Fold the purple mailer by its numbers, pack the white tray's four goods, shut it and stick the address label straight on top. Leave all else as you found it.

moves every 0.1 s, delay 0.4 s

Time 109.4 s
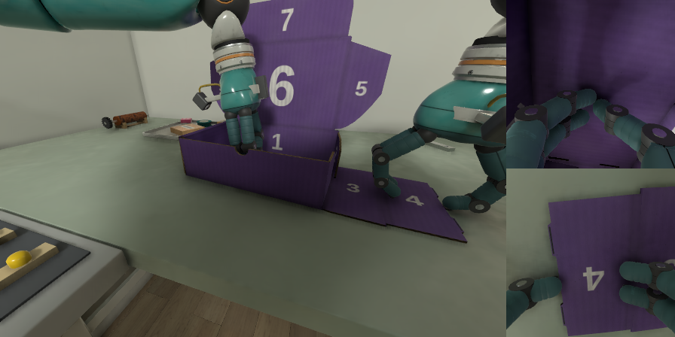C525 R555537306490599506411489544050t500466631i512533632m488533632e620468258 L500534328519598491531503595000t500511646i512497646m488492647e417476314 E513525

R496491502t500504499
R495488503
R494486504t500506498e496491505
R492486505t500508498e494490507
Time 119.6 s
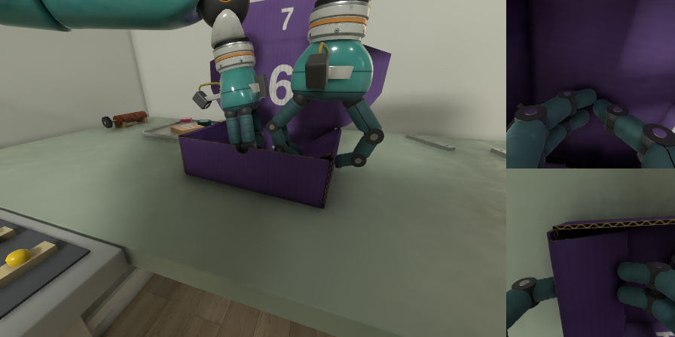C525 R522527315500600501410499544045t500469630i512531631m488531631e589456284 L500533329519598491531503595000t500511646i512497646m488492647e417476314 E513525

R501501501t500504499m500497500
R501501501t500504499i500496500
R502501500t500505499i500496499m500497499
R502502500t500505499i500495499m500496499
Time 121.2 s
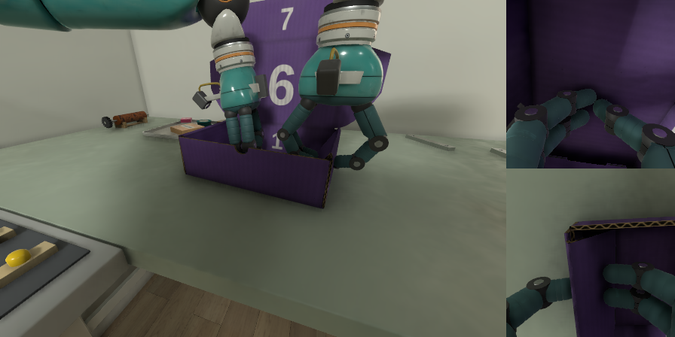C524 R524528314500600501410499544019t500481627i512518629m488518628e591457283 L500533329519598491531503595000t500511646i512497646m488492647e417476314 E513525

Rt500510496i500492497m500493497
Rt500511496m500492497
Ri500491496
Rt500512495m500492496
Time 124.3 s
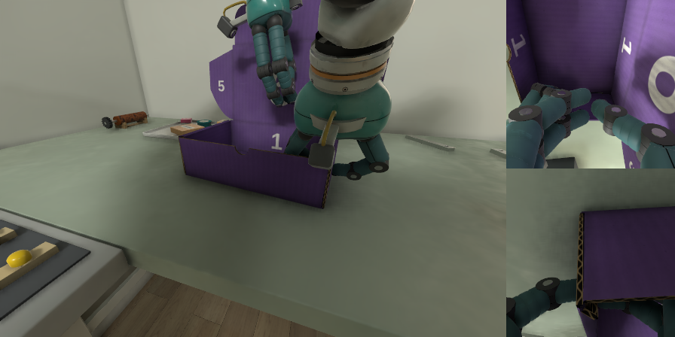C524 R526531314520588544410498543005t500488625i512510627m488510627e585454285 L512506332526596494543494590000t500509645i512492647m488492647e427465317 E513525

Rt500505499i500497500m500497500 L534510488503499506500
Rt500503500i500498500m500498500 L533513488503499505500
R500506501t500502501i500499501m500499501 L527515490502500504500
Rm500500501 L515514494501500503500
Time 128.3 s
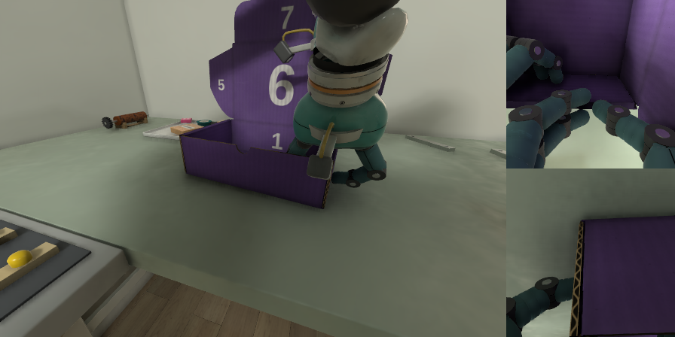C524 R526534314520588543410499543008t500487628i512512630m488512630e585455285 L531518324515599499543494590002t500511645i512492647m488492647e448467318 E513525

Rt500491502 L461486506496500493500
Ri500503500 L463490506496501493500t500496498
L475494504498501496500
Rt500500499 L489498502t500499499
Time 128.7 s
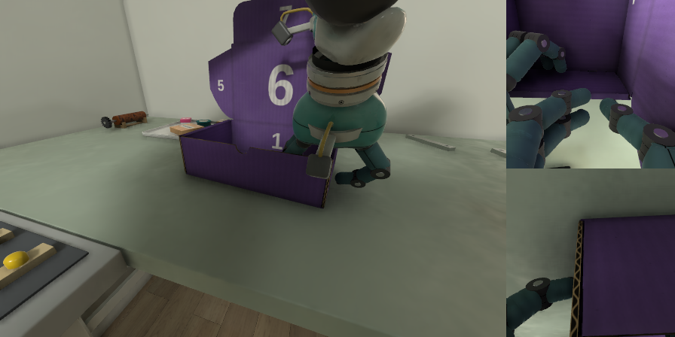C525 R526534314520588543410499543026t500477628i512521630m488521630e584455285 L529511325516599498543494590007t500516649i512492647m488492647e445464318 E513525

L498500500499500500500
hold
L500500500500500500500
hold
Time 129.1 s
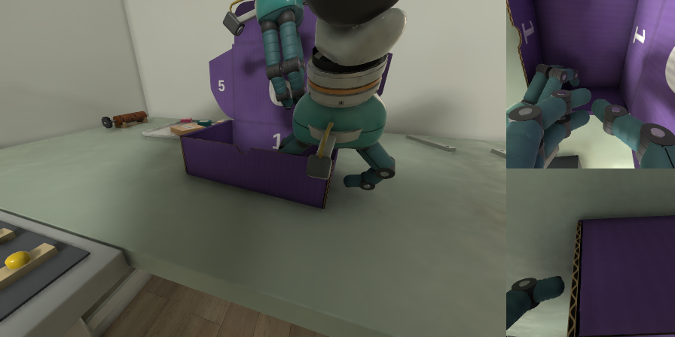C525 R526534314520588543410499543044t500469630i512530630m488530630e584455285 L514506327525597494543495590001t500510646i512492647m488492647e428464317 E513525

hold
hold
R500501499
hold
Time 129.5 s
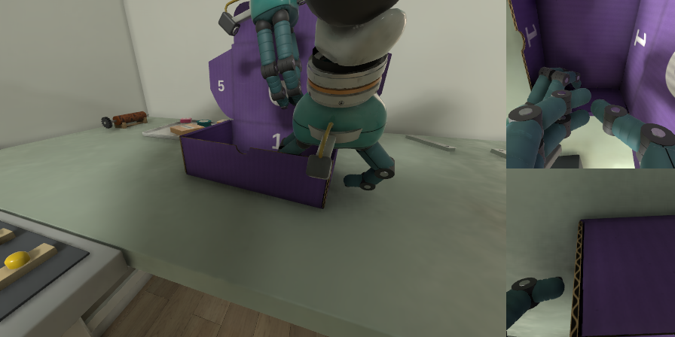C525 R526534314520588543410499543043t500469629i512530630m488530630e584455285 L514506327525596493543495590000t500509646i512492647m488492647e427464317 E513525

hold
R500500500
R500499500 L499500501500499500500
R500491500 L491498503499495501500
R500481500 L482495506499490502500
R499470500 L474493509499486502500
R500464498499500500500 L469492510499484503500
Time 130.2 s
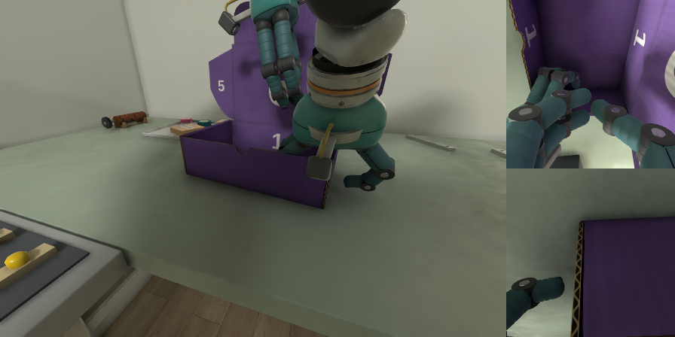C525 R526534314520588543410499543043t500469629i512530630m488530630e584456285 L514506327525596493543495590000t500509645i512492647m488492647e427464317 E513525

R507462493497499502500 L468492510499483503500
R514464486495497504500e527475481 L468491510498482503500e477488492
R523470477492495507500 L468491511498482503500
R529475469489494509500 L468491511499482503500
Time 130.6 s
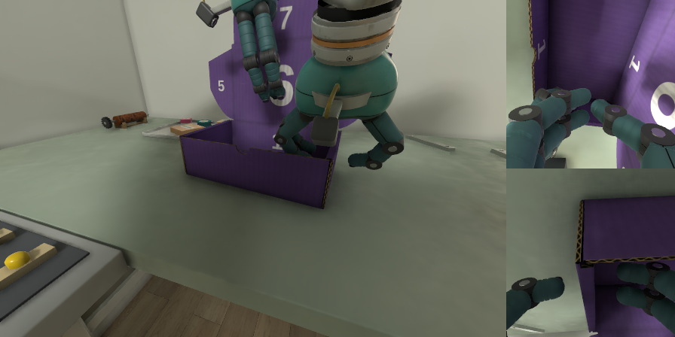C525 R526524314520588543410499543043t500469629i512530630m488530630e585451284 L505503330524597496527497596000t500509645i512492647m488492647e421463316 E513525

R532478466488494510500 L468492511499482503500
R533478466488494510500 L468492512499482503500
R533479467488493509500 L468492514499482502500
R531480468488493509500 L467493514499482501500
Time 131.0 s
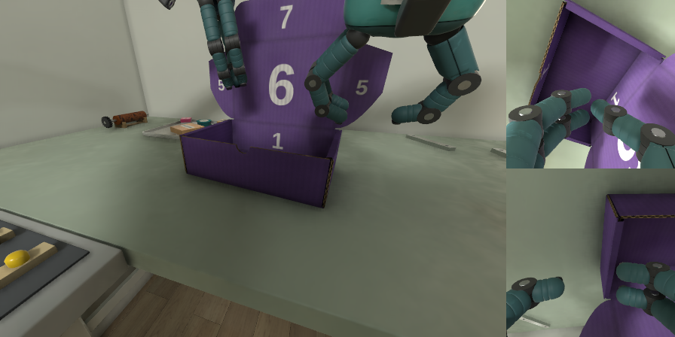C525 R532510308512592537408496539043t500469629i512530630m488530630e597440275 L492500334520598499504500600000t500509645i512492647m488492647e411458312 E513525

R525483473490495508500 L467494515500483500500
R519487480492496506500 L468494515500483500500
R513493488494497504500 L468494515500482500500e483492487
R507496494 L468494516500482500500e484491487
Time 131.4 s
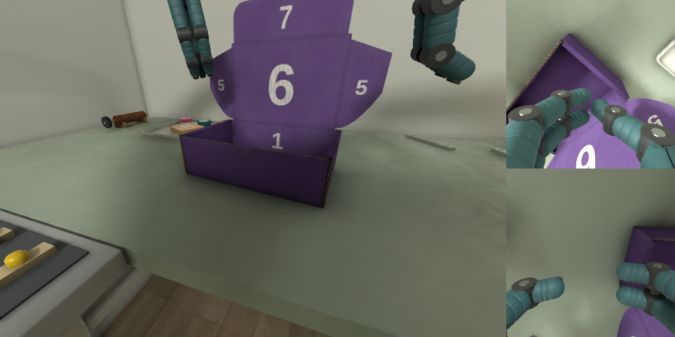C525 R546500292495597522406488531043t500469629i512530630m488530630e619438254 L478496340516599503476501597000t500509645i512492647m488492647e402455308 E513525

Re501497496 L469494517501482501500
R501500499499500500500 L472495518500482501500
L478495522500482500500
L485496526500482500500
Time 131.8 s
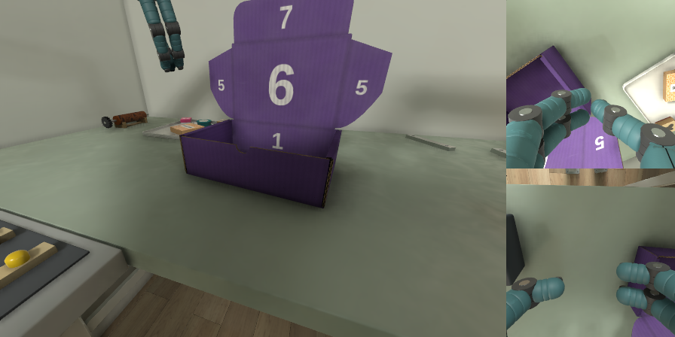C525 R555494282484598509405482526043t500469629i512530630m488530630e627438237 L461493348515599508448501585000t500509645i512492647m488492647e394453302 E513525

R500500501 L492495531501482500500
L497496533501483501500
L500496529500486501500
L501497522500489500500
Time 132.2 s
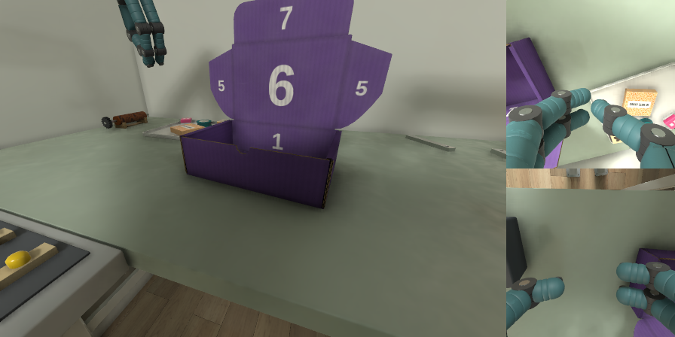C525 R555494282484598508405482526043t500469629i512530630m488530630e627438236 L450491357512599512426501567000t500509646i512492647m488492647e391451299 E513525

L500498514501492500500
L499499508501496500500
hold
hold
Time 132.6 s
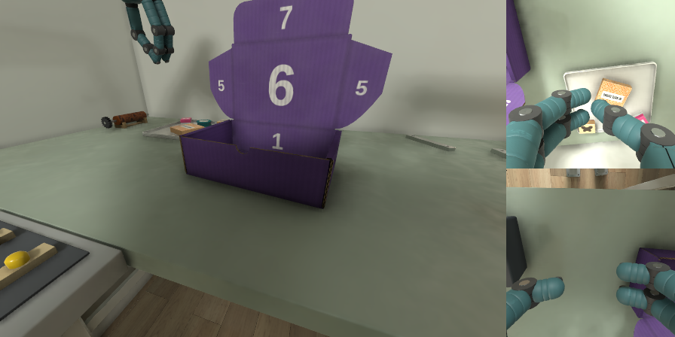C525 R555494282484598508405482526043t500469629i512530630m488530630e627438236 L449489370508599514412501548000t500509646i512492647m488492647e398451305 E513525

hold
hold
hold
hold
hold
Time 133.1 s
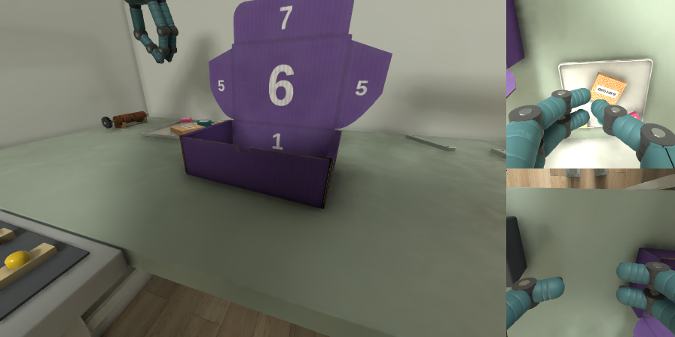C525 R555494282484598508405482526043t500469629i512530630m488530630e627438236 L449488373508599515410500543000t500509646i512492647m488492647e401451307 E513525

Lt500503501i500497501m500497501
Lt500519506i500481505m500481505
Lt500542506i500458505m500458505
Lt500553500i500450501m500446500
Lt500546494i500454495m500455495
Li500471494m500472494
Lt500513496
Li500494498
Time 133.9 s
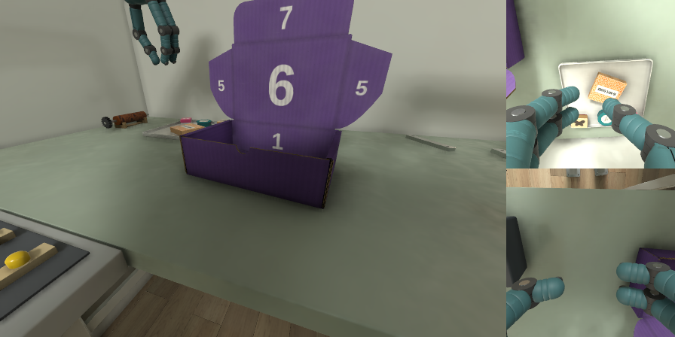C525 R555494282484598508405482526043t500469629i512530630m488530630e627438236 L449488373508599515410500544038t500529651i512473652m488473652e401451307 E513525

hold
hold
Rt500498502i500502502m500502502 Lm500499500
Rt500490509i500511510m500511510
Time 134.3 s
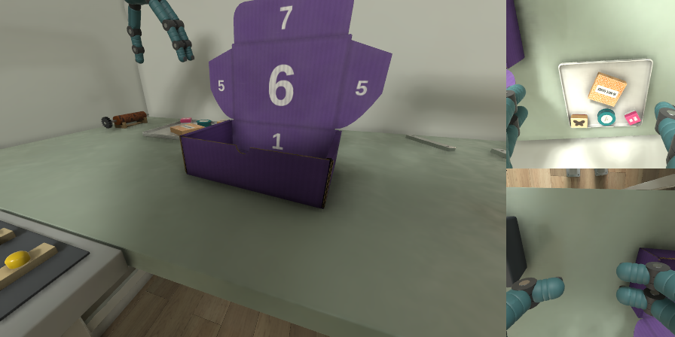C525 R555494282484598508405482526043t500469629i512530630m488530630e627438236 L449488373508599515410500544126t500573646i512428648m488428647e401451307 E513525

Rt500474517i500527516m500527516
Rt500467515i500533514m500532514
Rt500472507i500527507m500527507
Rt500481499i500514501
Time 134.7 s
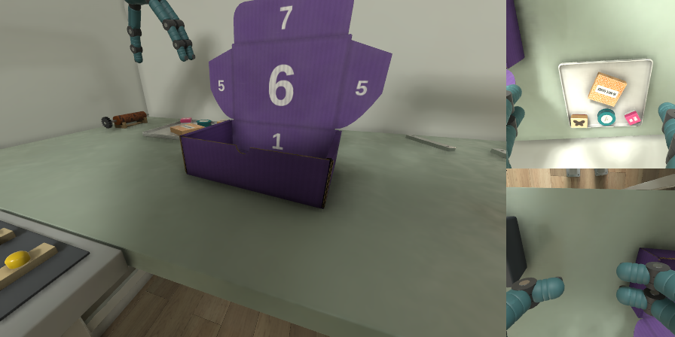C525 R555494282484598508405482526044t500468630i512530631m488530631e627438236 L449488373508599515410500544126t500576645i512426647m488426647e401451307 E513525

Ri500509499m500509499
hold
hold
R499500500t500499500 L499500499500499500500 B501500499
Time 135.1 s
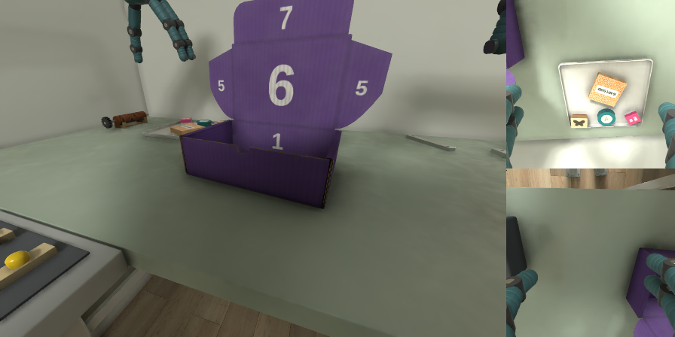C525 R555494282484598508405482526113t500435648i512565648m488565648e627438236 L449488373508599515410500544126t500576645i512426647m488426647e401451307 E513525

R498500501500499500500 L495500498 B501501496
R496500503500498500500 L491500497500498500500 B501501492
R494500504500498500500 L487500495500497500500 B501501489
R493500505500497500500 L484500493500497500500 B501501486
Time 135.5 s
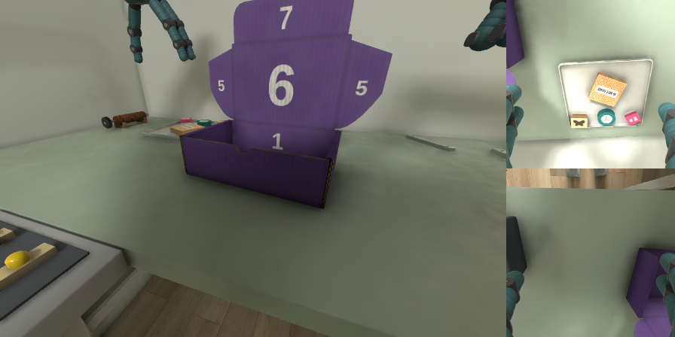C525 R555494282484598508405482526126t500425645i512574647m488573647e627438236 L449488373508599515410500544126t500576645i512426647m488426647e401451307 E513525

R492500506500496500500 L481500492500497500500 B501501483
R491500507500496500500 L479500491500496500500 B501502480
R490500506500496500500 L478500491500496500500 B501502479
R489500506500496500500 L478500490500496500500 B501502479
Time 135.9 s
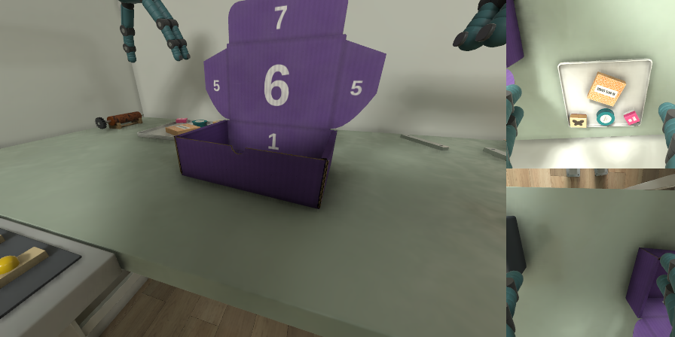C525 R554494283484598508405482524126t500425645i512574647m488573647e626438238 L445488371507598516409500541126t500576645i512426647m488426647e398451305 E513525

R490500506501496500500 L479500490500496500500 B502502480
R491500505501496500500 L481500490500496500500 B502502481
R491500505500497500500 L483500492500497500500 B501501483
R493500504500498500500 L486500493499498500500 B501501486
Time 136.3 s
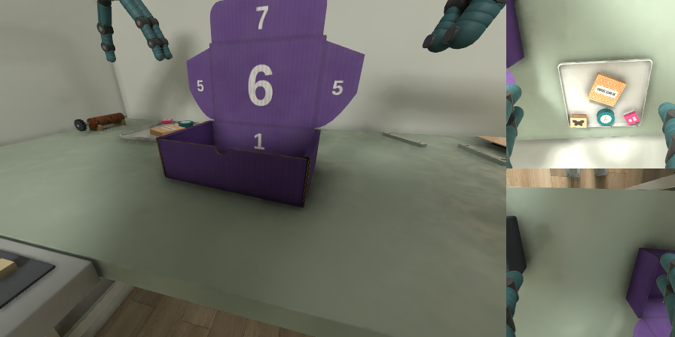C525 R550494285483598507403482518126t500425645i512574647m488573647e624438244 L436488368506598516407500536126t500576645i512426647m488426647e391450299 E513525

R495500502500498500500 L490499493499498500500 B501501490
R497500502 L493500496 B500501493
R498500501 L496501499500499500500
L498500499
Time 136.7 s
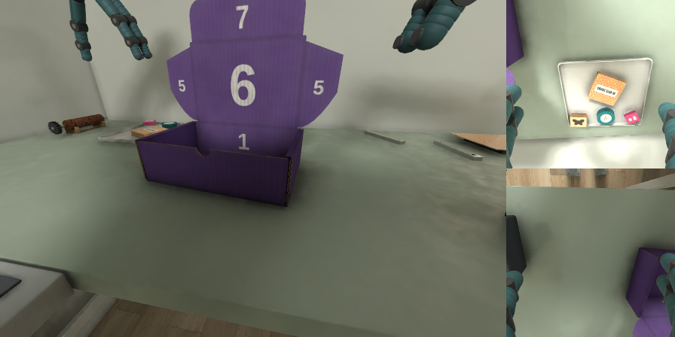C525 R545494288483598506402482513126t500425645i512574647m488573647e621438249 L427488363505598517405500530126t500576645i512426647m488426647e384449293 E513525

R499500500500499500500 L498500498 B501500499
R498500501 L497500498500499500500 B501500496
R497501502500499500500 L495501498 B500500494
R497500502500499500500 L493500496500499500500 B500500493
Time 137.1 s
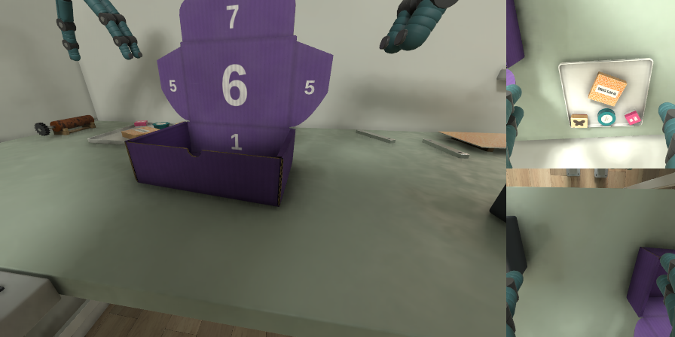C525 R544494289483598506402482511126t500425645i512574647m488573647e620438251 L424488362505599516404500528126t500576645i512426647m488426647e382449291 E513525

R496500501500498500500e497497503 L492499495500498500500 B501501493
R495500502500498500500 L491500495500498500500 B501501491
R494500504500498500500 L489501494500498500500 B501501489
R494500503500498500500 L488500493500498500500 B501501488
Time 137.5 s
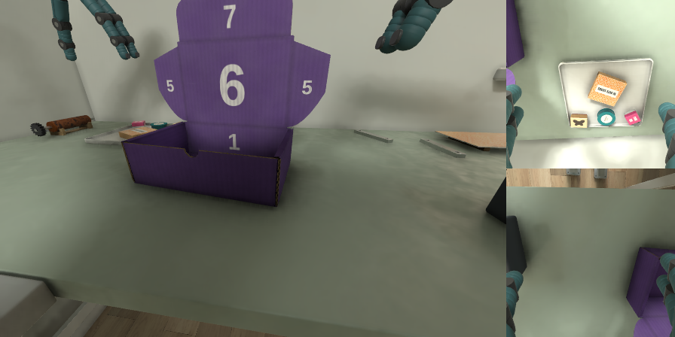C525 R543494289483598506402482510126t500425645i512574647m488573647e619438252 L422488361505599516404500527126t500576645i512426647m488426647e381449290 E513525

R494500502500498500500 L488499492500498500500 B501501488
R493500503500497500500 L486500491500497500500 B501501487
R492500504500497500500 L485500490500497500500 B501501485
R491500504500497500500 L485500490500497500500 B501501484
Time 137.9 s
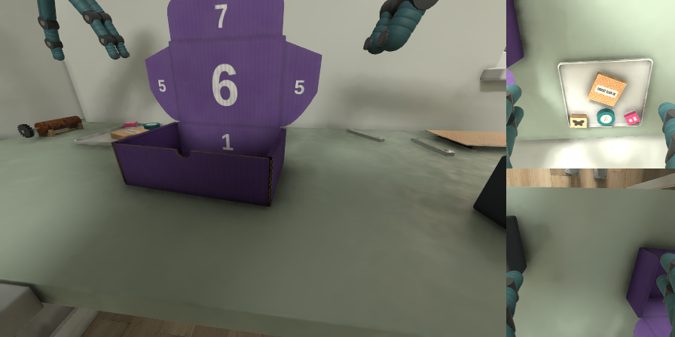C525 R541494290483598505402482507126t500425645i512574647m488573647e618438254 L418488358504599517403500524126t500576645i512426647m488426647e378448286 E513525

R491500503500497500500 L485500490500497500500 B501502484
R491500503500497500500 L484500489500497500500 B501502484
R490500504500497500500 L483500488500497500500 B501501483
R491500503500496500500 L484500488500496500500 B501501483
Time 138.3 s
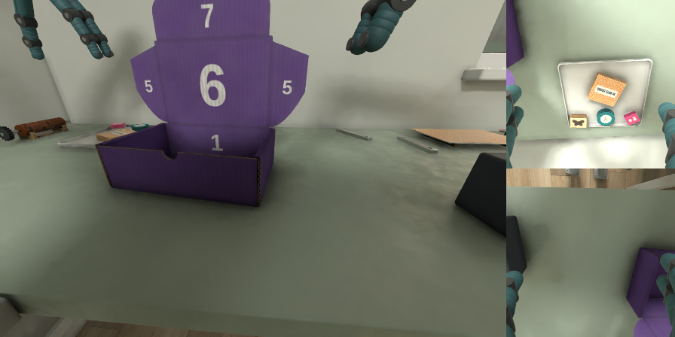C525 R538494292483598504402483503126t500425645i512574647m488573647e616438257 L412488354504599517402500520126t500576645i512426647m488426647e375446281 E513525

R491500503500496500500 L485500487500496500500 B501502483
R490500503500497500500 L484500487500497500500 B501502483
R490499503500497500500 L484500488499497500500 B502501483
R491500503500496500500 L485500488499497500500 B502501483
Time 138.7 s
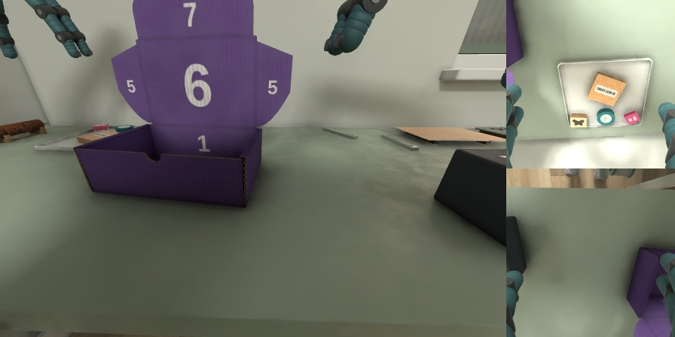C525 R533494293483598503402483498126t500425645i512574647m488573647e612438261 L405488350503598517401500516126t500576645i512426647m488426647e372443273 E513525

R491500503500496501500 L486500488500497500500 B501501483
R491500502500497501500e492496505 L486500487500496500500 B501502484
R491500501501497500500e493496505 L487500487500497500500e497496484 B501502485
R491500502 L487501489500497500500e497498486 B501501485
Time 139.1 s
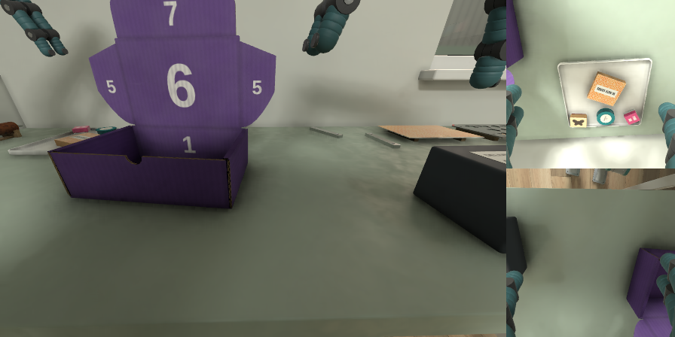C525 R529494294483598502402483493126t500425645i512574647m488573647e609438265 L398488344502599517401500510126t500576645i512426647m488426647e369440266 E513525

R493500502500498500500 L489500490500497500500 B501501486
R494500502500497500500 L490499490500497500500 B501501487
R494501501500497500500 L490500490 B501501489
R494500501500498500500 L491500491500498500500 B501501490
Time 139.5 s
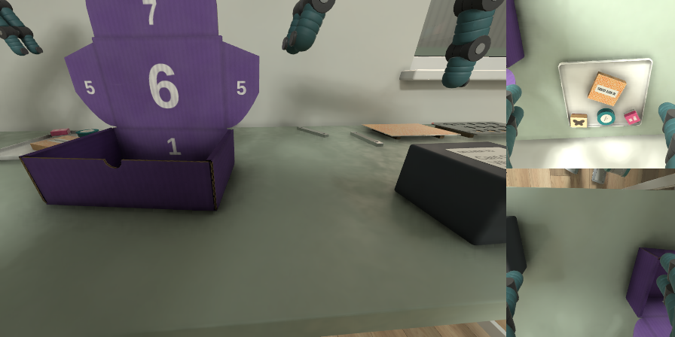C525 R525494295482598502402482487126t500425645i512574647m488573647e606437268 L392488339501599517400500505126t500576645i512426647m488426647e367437258 E513525

R495500501 L493500493 B500501491
R496500501500499500500 L494500494500499500500 B500501492
R496500501500498500500 L494500494500499500500 B501500494
R497500501 L496500496 B501500495
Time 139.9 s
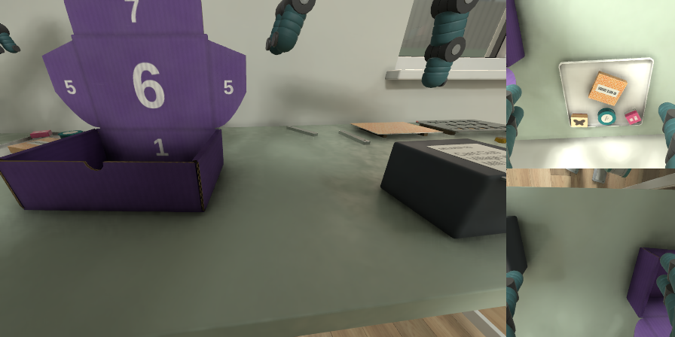C525 R522494296482598501403482484126t500425645i512574647m488573647e603438270 L387488334500599517400500501126t500576645i512426647m488426647e367436252 E513525

R499500501 L498500498500499500500 B500500496
R499500500
L499500499
hold
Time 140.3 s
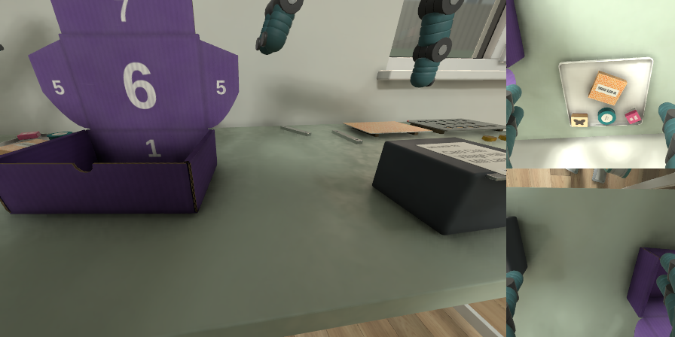C525 R520494297482598501403483482126t500425645i512574647m488573647e601438272 L384488331500598518400500499126t500576645i512426647m488426647e367434249 E513525

R500500500
hold
hold
hold
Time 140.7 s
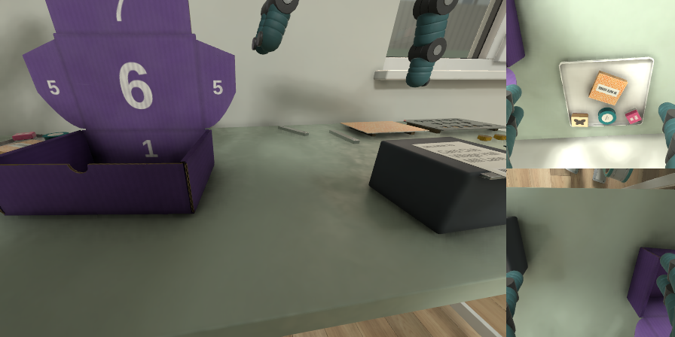C525 R520494297482598501403482481126t500425645i512574647m488573647e601438272 L383488330500598518400500498126t500576645i512426647m488426647e366434248 E513525

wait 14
E505499
E526496
E558491
E588487
E603485
E598486
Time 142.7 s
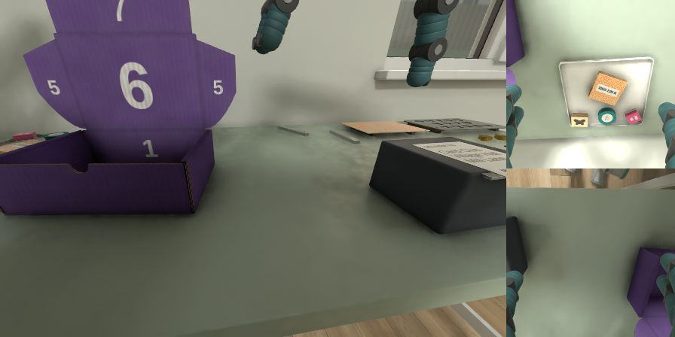C525 R520494297482598501403482482126t500425645i512574647m488573647e601438272 L384488331500598518400500499126t500576645i512426647m488426647e367434248 E513525

E573489
hold
hold
hold
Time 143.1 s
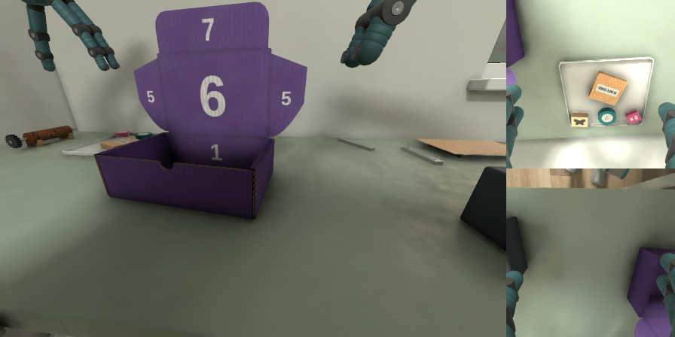C522 R540495286483598506402482512126t500425645i512574647m488573647e610439238 L422489361505598517405500530126t500576645i512426647m488426647e380435288 E531522

hold
hold
hold
hold
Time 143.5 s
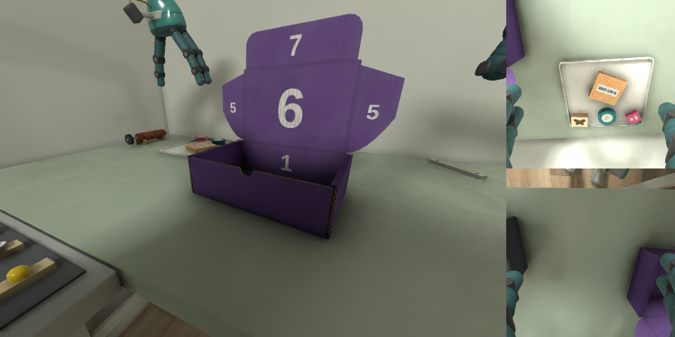C520 R554496274485598510408482536126t500425645i512574647m488573647e609440210 L457490376509598515415500552126t500576645i512426647m488426647e398436315 E546520

L501505508499503501500t500491500i500508500m500509500
L502510518497506502500t500491502i500502501m500503501
L502517528496509504500t500486504i500510503m500510503
L503523535495512505500t500498499i500503499m500503499
L504532537495513505500i500504499m500501499
L503540534495512505500i500499498m500499498
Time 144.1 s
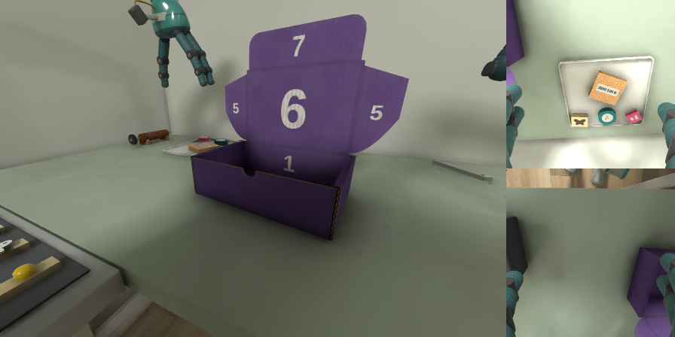C520 R554496274485598510409482537126t500425645i512574647m488573647e609440209 L458490377509598515415500553126t500575645i512427647m488426647e400436317 E546520

L502543526496509504500t500499499i500502499m500502499
L502543518498506503500
L501534512499504501500t500488502i500508501m500508501
L500524507500503501500t500499500i500501500m500501500
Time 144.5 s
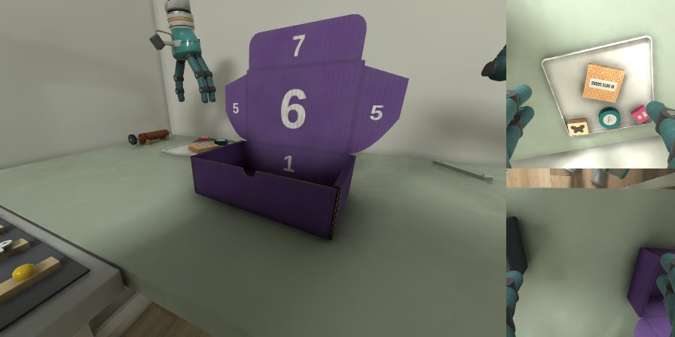C520 R554496274485598510409482537126t500425645i512574647m488573647e609440209 L459499390505600506425500566111t500564647i512436648m488436648e410443330 E546520

L500512504t500493501i500506501m500506501
Lt500505499i500497499m500498499
L500500500t500504499
hold
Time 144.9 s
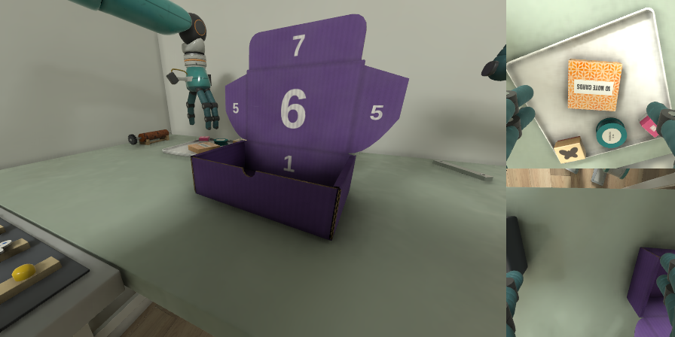C520 R554496274485598510409482537126t500425645i512574647m488573647e609440209 L460519400500600500434501575106t500562646i512439647m488438647e420452338 E546520

L500501500t500496500i500503500m500503500
L500507500t500487500i500512500m500512500
L500514500i500512500m500512500
L500517501t500494501i500504501m500504501
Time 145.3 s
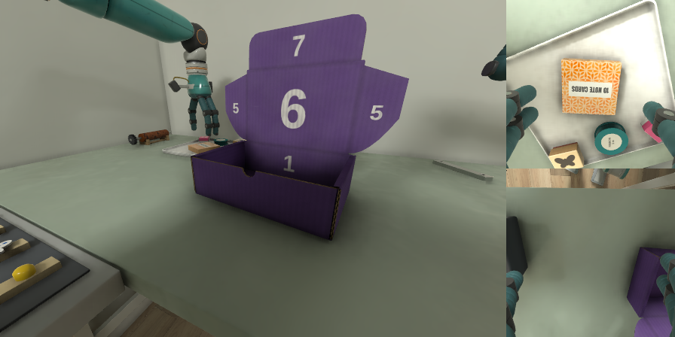C520 R554496274485598510409482537126t500425645i512574647m488573647e609440209 L460522401500600500435500576105t500562646i512439647m488439647e420453339 E546520

L500518501t500505500i500502500m500502500
L500518500t500503500i500502500m500502500
L500517500t500499499
L500514500t500495500
